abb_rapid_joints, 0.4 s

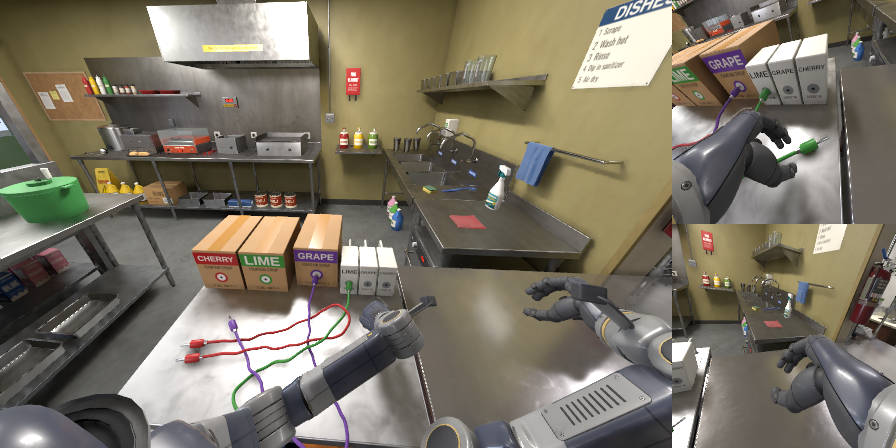R joints -23 51 50 115 -2 -94 -6, 559 -245 273, 47 38 -80, 87 -37 33, 30, tips 15 24 124, 23 69 126, 6 69 125, -10 40 66, -21 39 60. L joints -3 36 -42 85 -18 -95 94, 566 38 62, 29 -20 -94, -66 -75 -5, 29, tips 14 -25 125, 24 -69 125, 7 -69 126, -10 -40 66, -21 -40 59. Torso joints 641. Base. Camera 120 30 639, 82 29 -49, 33 -94 0
T_ROB_R: MoveAbsJ [-23.4,50.9,49.6,114.5,-1.9,-94.2,-6.2], vmax, fine, tool0;
T_ROB_R: g_MoveTo 29.9;
T_ROB_R: Set_thumb [14.8,24.1,124.0];
T_ROB_R: Set_index [23.3,69.2,125.7];
T_ROB_R: Set_middle [6.2,68.9,125.2];
T_ROB_R: Set_ring [-9.7,40.4,65.9];
T_ROB_R: Set_little [-21.4,38.9,59.6];
T_ROB_L: MoveAbsJ [-3.3,35.7,-41.7,85.2,-17.5,-94.6,93.6], vmax, fine, tool0;
T_ROB_L: g_MoveTo 29.1;
T_ROB_L: Set_thumb [14.5,-24.9,124.7];
T_ROB_L: Set_index [23.9,-68.8,125.4];
T_ROB_L: Set_middle [6.8,-69.1,125.7];
T_ROB_L: Set_ring [-9.8,-40.1,66.0];
T_ROB_L: Set_little [-21.0,-39.6,59.3];
Set_torso [640.9];
Set_base [0.0,0.0,0.0];

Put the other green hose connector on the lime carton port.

T_ROB_R: g_MoveTo 29.8;
T_ROB_R: Set_thumb [14.9,24.3,124.0];
T_ROB_R: Set_index [24.0,69.4,125.3];
T_ROB_R: Set_middle [6.3,68.6,125.1];
T_ROB_R: Set_little [-21.1,39.1,59.1];
T_ROB_L: MoveAbsJ [-5.7,38.2,-40.5,74.0,-17.0,-87.3,97.2], vmax, fine, tool0;
T_ROB_L: g_MoveTo 28.9;
T_ROB_L: Set_thumb [14.6,-25.0,124.7];
T_ROB_L: Set_index [23.9,-69.3,125.3];
T_ROB_L: Set_middle [6.8,-69.2,125.8];
T_ROB_L: Set_ring [-9.8,-40.0,65.9];
T_ROB_L: Set_little [-20.8,-39.5,59.2];
